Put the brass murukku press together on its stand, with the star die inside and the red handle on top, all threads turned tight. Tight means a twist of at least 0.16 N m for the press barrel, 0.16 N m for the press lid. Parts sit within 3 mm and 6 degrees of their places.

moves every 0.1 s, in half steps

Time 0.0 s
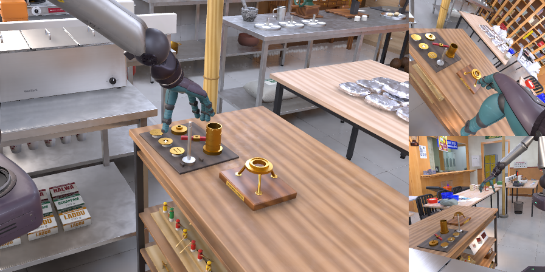C527 R493611489500600500567500574096t515488623i521606624m504606625r487607622l472604602e414506434

R499500498
hold
Ri501500500r500489501l500498501
Ri502500500m501500500r500458494l502476507
Rm502500500r502436467l506446496
R499498496m502500500r503449447l507439468
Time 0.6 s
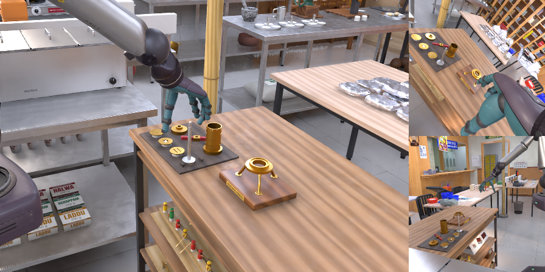C527 R493611489500600500567500574096t515488623i523605624m505606625r488563614l474578609e414506434

Ri501500500r502476456l504462454
Rl502488463
Rl500500483
Rr500501495l501500494
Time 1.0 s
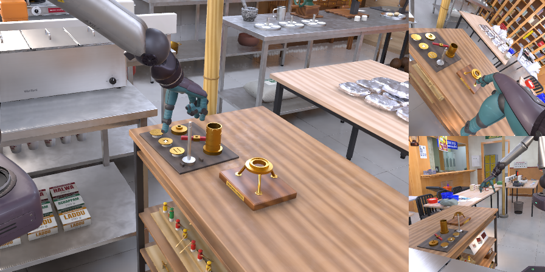C527 R493611489500600500567500574096t515488623i524605624m506606625r490539570l479539562e414506434

R499496498r500500498
R499486498r500500498e500488500
R499472498r500500498e500474500
R499456498r500500498e500458500
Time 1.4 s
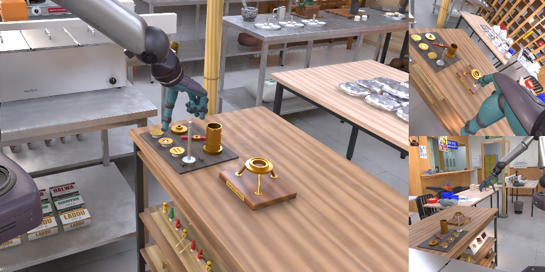C527 R493609489500600500567500574096t515488623i524605624m506606625r490540567l479539559e414505434

R499444498e497448499
R499434498e496444498
R499432498e495442496
R499436498e496442498
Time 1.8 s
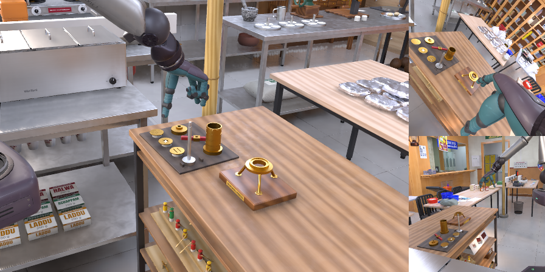C527 R493599489500600500567500574096t515488623i524605624m506606625r490540566l479539559e413496433

R499442498e500444500
R499444498e500444500
R499444498e500444500
R498442497e500444500
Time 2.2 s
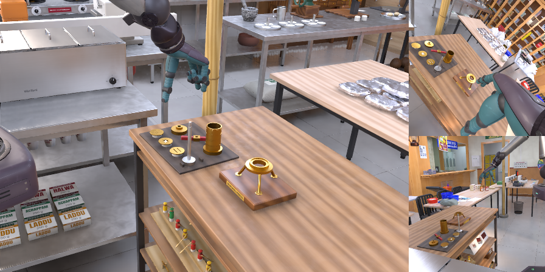C527 R493590489500600500567500574096t515488623i524605624m506606625r490540566l479539559e413487433

R498442497e500444500
R498444497e500444500
R499446498e501444502
R499444498e500444500
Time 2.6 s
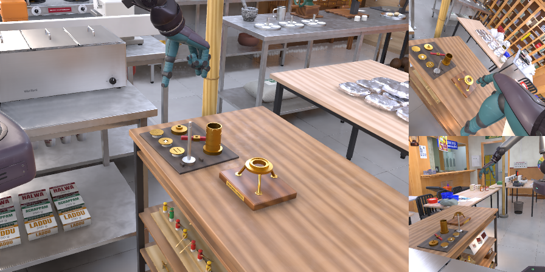C527 R493581489500600500567500574096t515488623i524605624m506606625r490540566l479539559e413478433

R499444498e501444502
R499442498e500444500
R499446498e503444501
R499456498e508446505
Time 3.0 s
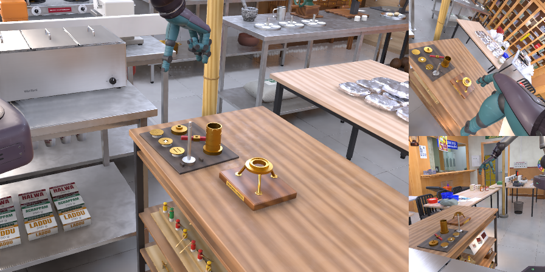C527 R493572489500600500567500574096t515488623i524605624m506606625r490540566l479539559e413469433

R499470496e508460505
R499484496
Rr500501500
hold
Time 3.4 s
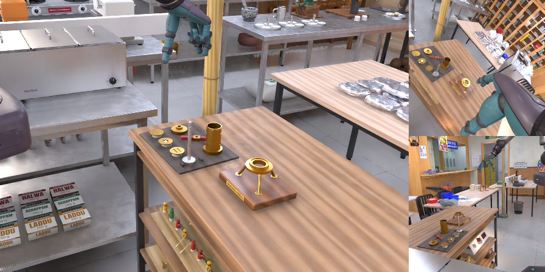C527 R493568489500600500567500574096t515488623i524605624m506606625r490540566l479539559e414464434

hold
B502500499
B508502494
B519506487
B532509479
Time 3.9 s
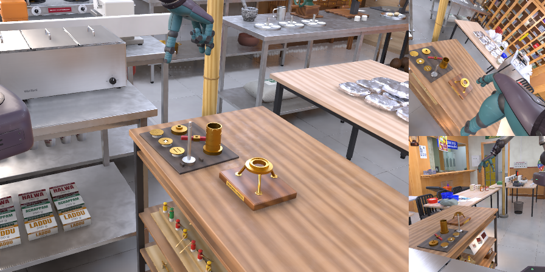C527 R494568489500600500568500574096t515488623i524605624m506606625r490540566l479539559e416464436

B544512473
B552513467
B558515463
B562516460
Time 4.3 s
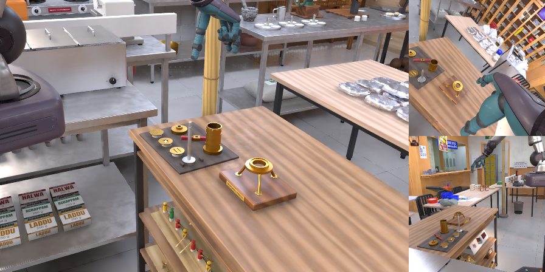C527 R512568499500600500574500567096t515488623i524605624m506606625r490540566l479539559e428464452

B564516458
B564515458
B561515460
B555514464
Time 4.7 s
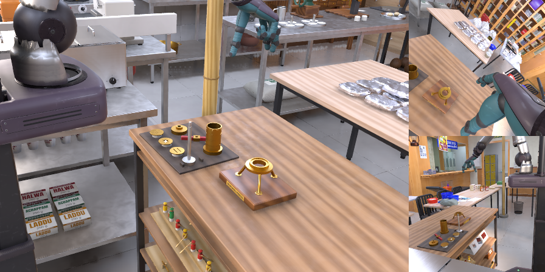C527 R536568508500600500582500557096t515488623i524605624m506606625r490540566l479539559e446464471

B547512469
B538510476
B527508482
B515504490
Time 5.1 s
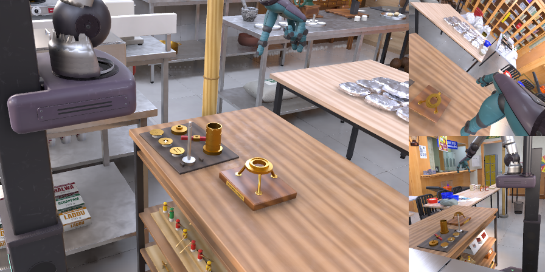C527 R551568512500600500586500551096t515488623i524605624m506606625r490540566l479539559e459464482

hold
hold
hold
hold
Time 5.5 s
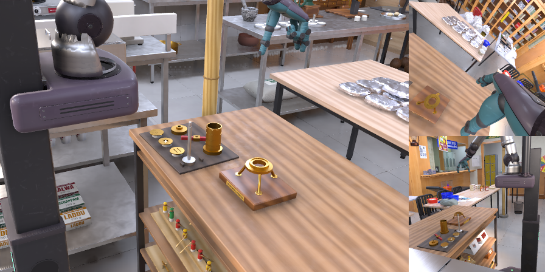C527 R551568511500600500586500551096t515488623i524605624m506606625r490540566l479539559e460464482

hold
hold
hold
hold
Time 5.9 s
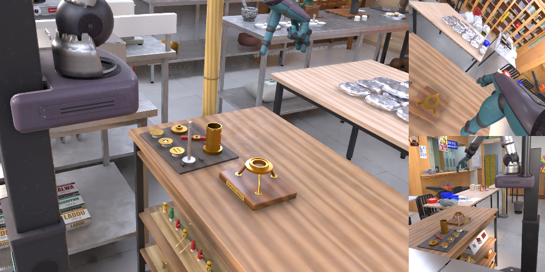C527 R552568511500600500586500551096t515488623i524605624m506606625r490540566l479539559e460464483

R483516511t500504501i500494501m500495500
R468536528t500512501i500485501m500488500
R449560550t500511501i500486501m500488500
R436576563500498500500t500513500i500489500m500488500
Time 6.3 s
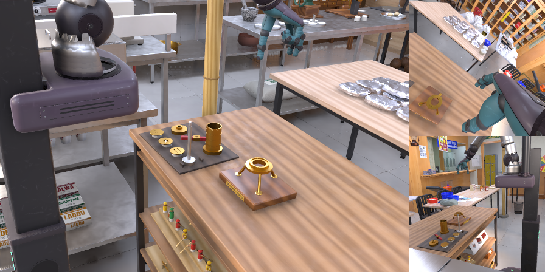C527 R548573515500600500586500551082t515498624i524592626m506596625r490540566l479539559e461464483

R431582569t500510500i500496500m500490500
R429584568500498500500t500506500i500496500m500495500
R428584566500498500500i500501500m501500500
R427586567500498500500t500511500i500494500m500496500r500500498l500500499
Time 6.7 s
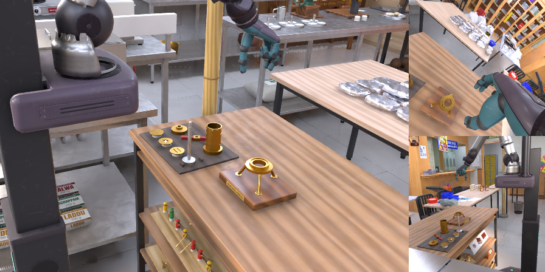C527 R537587527500600500586500552067t515506624i524587626m506588625r490540566l479539559e467466483

R424586571500496500500t500506500i500498500m500497500r500500499l500501500
R423588576502496499500t501516499i500492500m500491499r500500498l500501498
R421590580502496499500t500495500i500502500m500501500r500500501l500500501
R419592581502496499500i500502500m500502500
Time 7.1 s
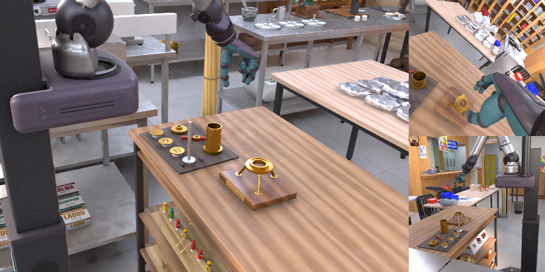C527 R527600537500600499585501553050t516518624i524582626m506582625r490540565l479540558e484473482

R419594581502496499500
R418594580502496499500
R420594579503496501500
R419594577501496502500
